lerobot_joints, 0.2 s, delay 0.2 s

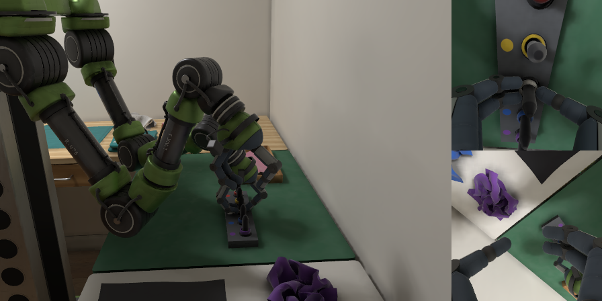R joints 18 27 129 -9 -109 -168, 533 -382 191, 15 0 -99, -81 58 -12, 39, tips 0 -29 129, 12 28 131, -12 28 131. L joints -45 30 88 -28 -88 -141, 532 -164 24, 0 0 -100, 100 1 0, 17, tips 0 20 129, 12 -14 131, -12 -13 130. Torso joints 484. Base. Camera 465 -1064 509, 3 94 -33, 100 -4 -2
{"right_j1.pos": 18.3, "right_j2.pos": 27.0, "right_j3.pos": 128.8, "right_j4.pos": -9.4, "right_j5.pos": -108.9, "right_j6.pos": -168.0, "right_grip.pos": 31, "right_thumb_x.pos": 0.0, "right_thumb_y.pos": -28.7, "right_thumb_z.pos": 129.3, "right_index_x.pos": 11.5, "right_index_y.pos": 28.1, "right_index_z.pos": 130.9, "right_middle_x.pos": -11.5, "right_middle_y.pos": 27.6, "right_middle_z.pos": 130.5, "left_j1.pos": -45.4, "left_j2.pos": 29.9, "left_j3.pos": 88.2, "left_j4.pos": -27.6, "left_j5.pos": -88.0, "left_j6.pos": -140.8, "left_grip.pos": 13, "left_thumb_x.pos": 0.0, "left_thumb_y.pos": 20.4, "left_thumb_z.pos": 128.9, "left_index_x.pos": 11.5, "left_index_y.pos": -14.2, "left_index_z.pos": 130.5, "left_middle_x.pos": -11.5, "left_middle_y.pos": -13.1, "left_middle_z.pos": 130.4, "t1.pos": 483.8, "forward.pos": 0.0, "left.pos": 0.0, "turn_left.pos": 0.0}

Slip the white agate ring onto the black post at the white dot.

{"right_j1.pos": 18.3, "right_j2.pos": 27.0, "right_j3.pos": 128.8, "right_j4.pos": -9.4, "right_j5.pos": -108.9, "right_j6.pos": -168.0, "right_grip.pos": 31, "right_thumb_x.pos": 0.0, "right_thumb_y.pos": -28.4, "right_thumb_z.pos": 129.2, "right_index_x.pos": 11.5, "right_index_y.pos": 28.2, "right_index_z.pos": 130.8, "right_middle_x.pos": -11.5, "right_middle_y.pos": 27.7, "right_middle_z.pos": 130.5, "left_j1.pos": -45.4, "left_j2.pos": 29.9, "left_j3.pos": 88.2, "left_j4.pos": -27.6, "left_j5.pos": -88.0, "left_j6.pos": -140.7, "left_grip.pos": 20, "left_thumb_x.pos": 0.0, "left_thumb_y.pos": 25.3, "left_thumb_z.pos": 129.5, "left_index_x.pos": 11.5, "left_index_y.pos": -19.6, "left_index_z.pos": 130.8, "left_middle_x.pos": -11.5, "left_middle_y.pos": -18.4, "left_middle_z.pos": 130.6, "t1.pos": 483.8, "forward.pos": 0.1, "left.pos": 0.0, "turn_left.pos": 0.0}
